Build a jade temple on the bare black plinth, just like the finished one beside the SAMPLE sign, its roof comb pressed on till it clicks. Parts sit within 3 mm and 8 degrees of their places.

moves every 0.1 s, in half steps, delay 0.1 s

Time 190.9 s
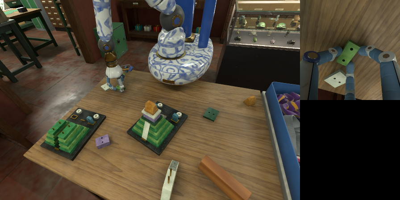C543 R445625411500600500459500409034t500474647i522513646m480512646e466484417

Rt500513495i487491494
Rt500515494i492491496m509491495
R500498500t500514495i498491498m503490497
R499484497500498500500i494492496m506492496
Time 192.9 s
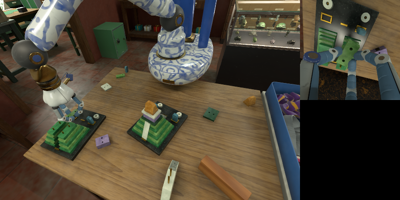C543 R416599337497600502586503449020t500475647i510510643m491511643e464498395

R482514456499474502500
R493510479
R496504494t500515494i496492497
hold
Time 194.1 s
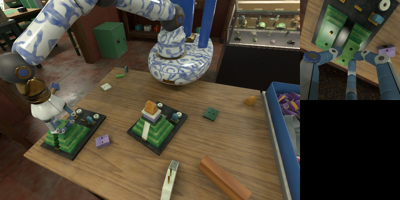C543 R412601329494600505593508464020t500475647i510511643m491510643e462510387

R500510500
R500510500
R500508500
R500508500
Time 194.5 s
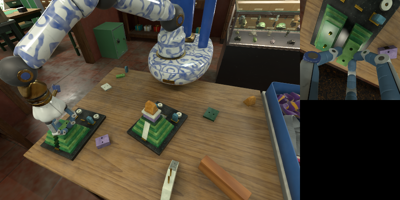C543 R412603329494600505593508464020t500475647i510511643m491511643e462511386

R499510502
R500510500
R500510500
R500508500
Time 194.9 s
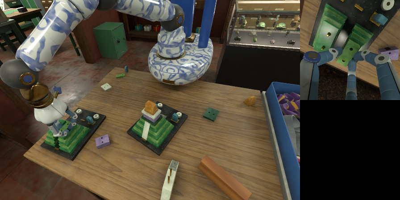C543 R412605329494600505593508464020t500475646i510511642m491511643e461512386

R500504500
R500504500
hold
hold
R500500500
hold
hold
hold
R500500500
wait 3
Rt500510497i497495498m503494498
Rt500503499i499498499m501498499
Rt500499500i501500500m499500500
Rt500499500i501501500m499501500
Rt500498500i502501500m498501500
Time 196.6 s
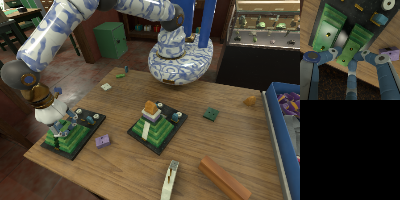C543 R412606329494600505593508464022t500473647i510512642m491512643e461512386

Ri503501500m497501500
Rt500494500i510504502m490504502
Ri512503503m486504503
Rt500498500i511502503m487504503
Ri508501502m487503503
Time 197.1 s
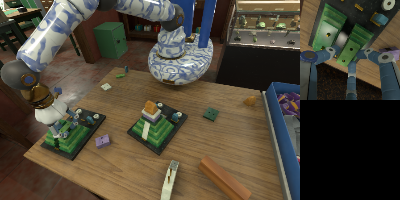C543 R412606329494600505593508464035t500468647i518515644m484514644e461512386

R500498500m487502503
R502482505i504501501m488502503
R505468518500504500500t500497500i505502501m487504503
R512460548500512500500m495502501
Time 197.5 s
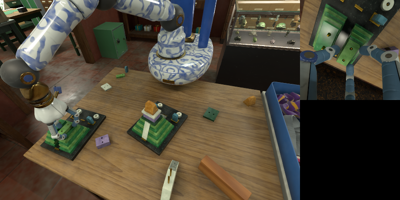C543 R412604329494600505593508464047t500469647i526516646m471516647e462511386

R519462580498520499500m501501499
R529472605498524499500m504499499
R531486619499526497500
R534498623499528497500
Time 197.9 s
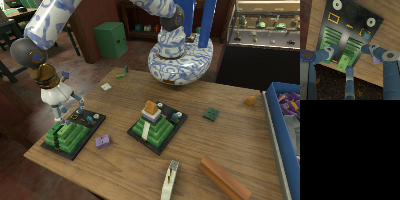C543 R416597344494600504588508453054t500466647i529517647m468518647e465495397

R533506625497530496500
R533510625497530496500m501500500
R534514623499528497500
R534516623499528497500
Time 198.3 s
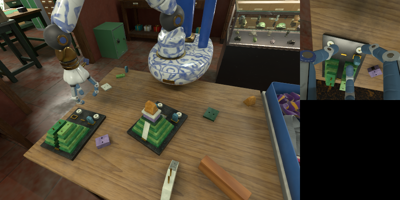C543 R422598370495600502576505436053t500466647i529517647m470517647e470483410

R532518622499528497500
R532520622499528497500
R532522618499528497500
R532524618499528497500
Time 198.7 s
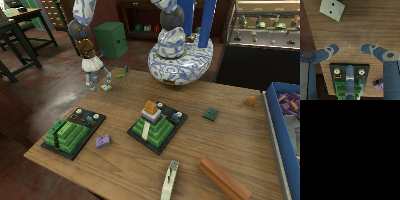C543 R429602395497600501562503421053t500466647i529517647m470517647e475476421

R531526619499528497500
R529528619499528497500
R531530615500528496500
R531528606502526496500
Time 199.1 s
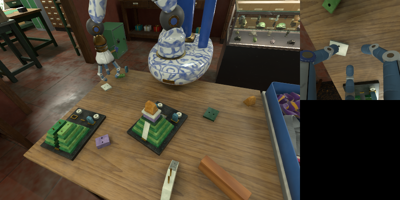C543 R436608421498600500544501410053t500466647i529517647m470517647e476474432

R526526593501522498500
R520524570500516500500
R511518545500510500500
R506508521
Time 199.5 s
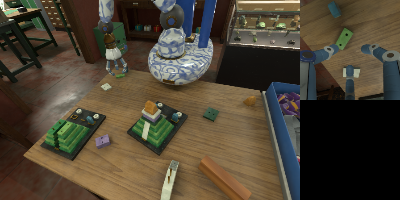C543 R441613440500600500529500404053t500466647i529517647m470517647e473476442

R502502505
hold
hold
R497516501
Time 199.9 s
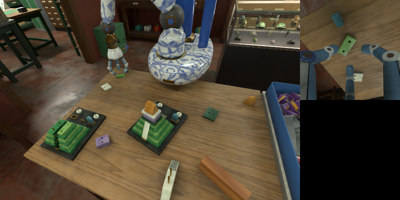C543 R442615443500600500527500404053t500466647i529517647m470517647e473477444

R496532503
R497540501
R499536502
R502528501
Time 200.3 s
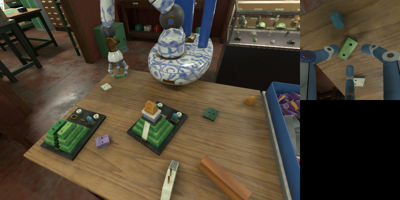C543 R442620443500600500528500404053t500466647i529517647m470517647e468481444

R500520500t500503500i498498500m503498500
R500510500t500506500i496497500m505497500
Ri496497500
Rt500506500i495498500m505497500
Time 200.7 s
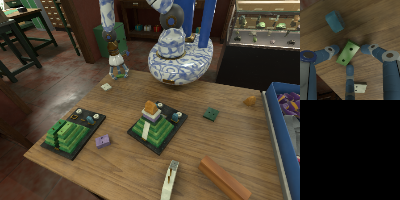C543 R441624443500600500527500404048t500468647i528516647m472516647e464484444

Rt500506500i495498500m505497500
Rt500506500i495498500m505497500
R500502500501500498500t500506500i496497500m505497500
R501502498t500501500i495497500m501500500
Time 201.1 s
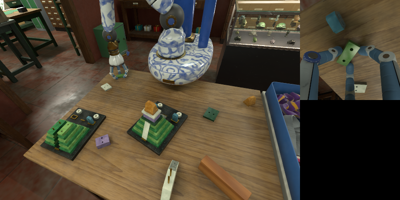C543 R441624443500600500527500404037t500474647i523514647m476514647e464484444

Rt500500499i495496499
Rt500506498i496497498m504497498
Rt500512496i492494496m511494496
Rt500517494i487491493m516490493
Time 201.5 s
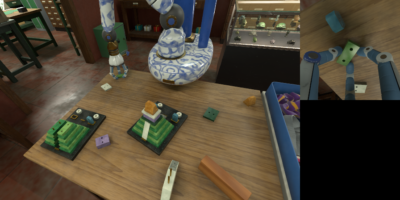C543 R441624443500600500527500404034t500474647i519512647m478513647e464484443

Rt500517493i487490492m514490493
Rt500515494i491489494m508490495
R501500498i492491495m507491496
R500486496i494491496
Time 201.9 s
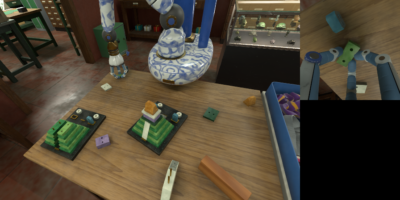C543 R441624443500600501527500404021t500476647i510512643m489512643e464484443

R495468487500498500500
R486454460500490500500
R474450430500482500500
R463454407500478500500
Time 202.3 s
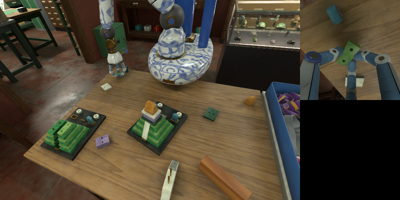C543 R440619440500600501530501405021t500476647i510512643m490511643e468480441

R460460394500474500500
R458466389499472502500
R457470386499472502500
R456472383499472502500
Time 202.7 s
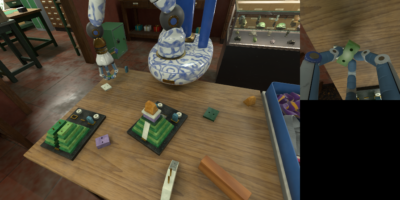C543 R432610418499600501547501412021t500476647i510512643m490511643e472477431

R456474383499472502500
R456478383499472502500
R456480385499472502500
R455482383501472503500
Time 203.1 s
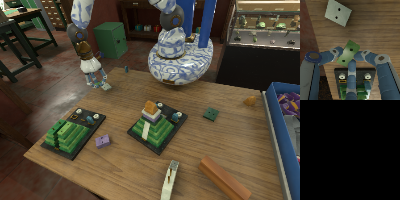C543 R423605394498600501564502423021t500476647i510512643m490511643e469480421

R457484382501472503500
R457486382499472502500
R457486382499472502500
R455490383499470502500
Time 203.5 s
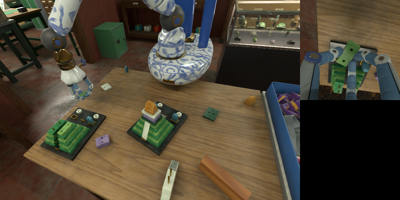C543 R414601369498600502578503438021t500476647i510511643m490511643e464489410

R456492383501470503500
R459498391499474502500
R464502405498478504500
R472508429498482504500
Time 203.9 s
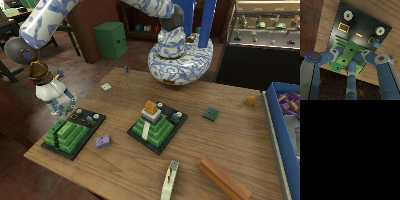C543 R405599345497600502589503455021t500476647i510511643m490511643e458504397

R481512453499488502500
R491510478499494502500
hold
hold
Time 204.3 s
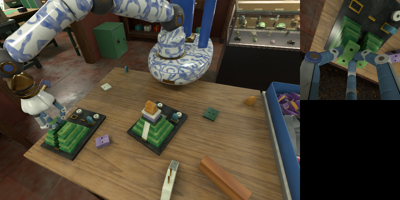C543 R401601334496600502593504464021t500476647i510511643m490511643e456516390

hold
hold
R497496501501500503500
R495492502504500506500
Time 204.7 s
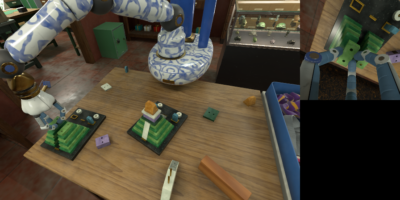C543 R401601334495600501593505464021t500476647i510511643m490511643e457515390

hold
hold
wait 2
R500502500
R499504502i496490496m505491495
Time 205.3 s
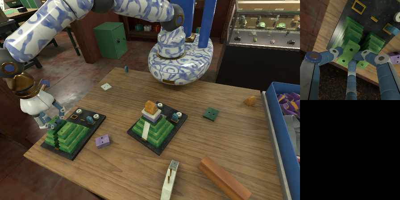C543 R400600334493600503593508464021t500476647i510511643m490511643e457515389

R499506502
R500508500
R500510500i494491496m505492496
R500510500
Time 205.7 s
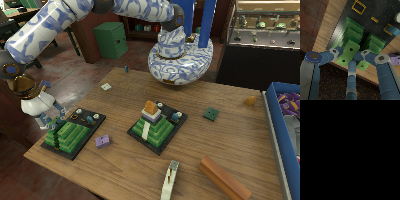C543 R400602334493600503593508464021t500476647i510511643m490511643e457515389

R500510500
R500508500
R500510500
R499510502
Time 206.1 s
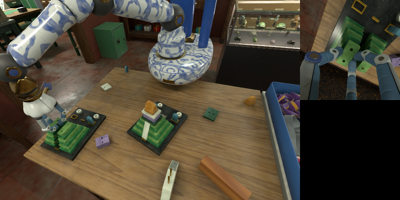C543 R400604334493600503593508464021t500476647i510512643m490512643e457516389

R500510500
R500508500
hold
hold
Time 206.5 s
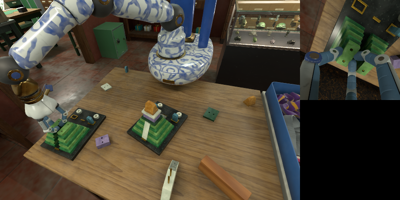C543 R400606334493600503593508464020t500476647i509512643m490512643e457517389

R500500500
hold
hold
hold
R500500500
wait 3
Rt500511496i496494497m503494498
Rt500503499i499498499m501498499
Rt500499500i501500500m499500500
Rt500499500i501500500m499501500
Rt500498500i502501500m498501500
Rt500498500i503501500m497501500
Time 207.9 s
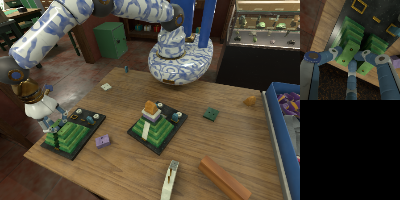C543 R400605334493600503593508464024t500474647i510513643m489513643e457517389

Rt500494499i510503501m492503501
Ri514503502m489503502
Rt500497500i512502503m489502503
Ri508501502m492501502
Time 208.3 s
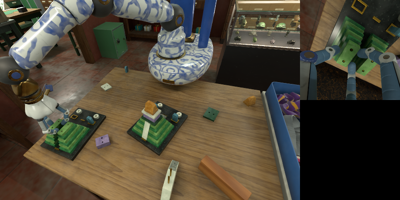C543 R400606334493600503593508464039t500468647i521515644m481515644e457517389

R500494500m495500502
R501478503i502500501m497500501
R504460511499502502500t500505500i499498501m501498501
R515450538499512502500t500506499i497498500m504497500
